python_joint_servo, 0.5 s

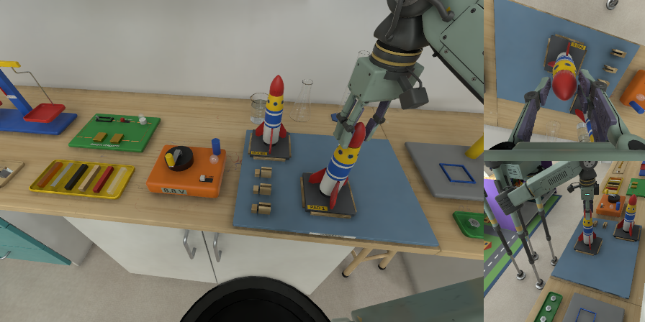R joints 79 106 -64 105 -66 110 -164, 617 -169 235, 0 0 -100, -31 95 0, 44. Torso joints 570. Base. Camera 235 11 538, 67 10 -74, 14 -99 0
arm.servo_j([1.381, 1.858, -1.109, 1.832, -1.151, 1.916, -2.859])
arm.gripper.move(0.044)
torso.move(0.570)
base.move(0.000, 0.000, 0.000)

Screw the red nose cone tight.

arm.servo_j([1.389, 1.870, -1.118, 1.834, -1.145, 1.903, -2.768])
arm.gripper.move(0.029)
